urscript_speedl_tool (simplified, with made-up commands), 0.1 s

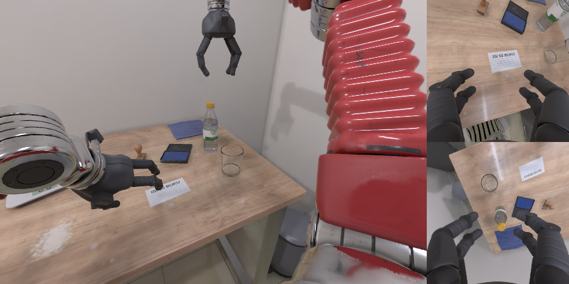R 14 62 580, 0 100 0, -98 0 -18, 64, tips 18 -42 147, 18 38 147, -18 38 147, -18 -38 147. L -182 284 299, 7 80 59, 93 -27 26, 88, tips 18 54 147, 18 -50 147, -18 -50 147, -18 50 147. Camera 404, 0 48 88, 100 0 0

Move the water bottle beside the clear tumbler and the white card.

right: speedl(in_tool([-0.085, 0.005, 0.066, 0.00, -0.01, 0.65]), a=5)
right: rq_move(141)
right: set_thumb([0.000, -0.014, 0.000])
right: set_index([0.000, 0.000, 0.000])
right: set_middle([0.000, 0.000, 0.000])
right: set_ring([0.000, 0.000, 0.000])
left: speedl(in_tool([0.026, 0.076, 0.046, -0.35, 0.48, 0.37]), a=5)
left: rq_move(63)
left: set_thumb([0.000, 0.000, 0.000])
left: set_index([0.000, 0.000, 0.000])
left: set_middle([0.000, 0.000, 0.000])
left: set_ring([0.000, 0.000, 0.000])
